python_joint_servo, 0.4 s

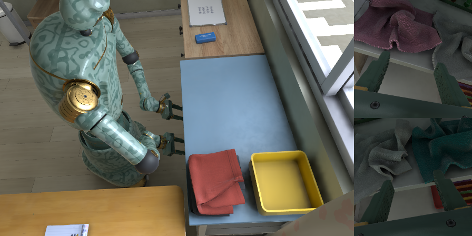R joints 62 28 -126 95 2 -95 -22, 453 -162 550, 85 1 -52, 2 -100 2, 57. L joints 26 17 -76 86 -25 -78 -56, 445 54 551, 85 0 -53, 5 -99 9, 64. Torso joints 195. Base. Camera 466 -729 1695, -4 55 -83, 100 -3 -6
right.servo_j([1.080, 0.485, -2.208, 1.651, 0.037, -1.665, -0.388])
right.gripper.move(0.057)
left.servo_j([0.454, 0.297, -1.333, 1.508, -0.438, -1.358, -0.977])
left.gripper.move(0.064)
torso.move(0.195)
base.move(0.000, 0.000, 0.000)

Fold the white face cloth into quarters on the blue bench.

right.servo_j([1.111, 0.497, -2.200, 1.655, 0.030, -1.561, -0.470])
right.gripper.move(0.044)
left.servo_j([0.416, 0.276, -1.277, 1.502, -0.457, -1.279, -0.796])
